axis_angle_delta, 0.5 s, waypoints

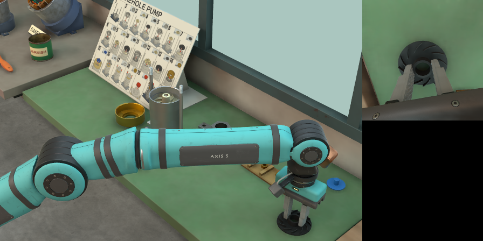R 891 -622 822, -1 0 -100, -23 97 0, 30. Camera 85 -1229 1779, 50 66 -57, 80 -60 0

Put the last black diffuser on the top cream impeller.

position: -2.0 14.0 13.5; gripper: 2.4
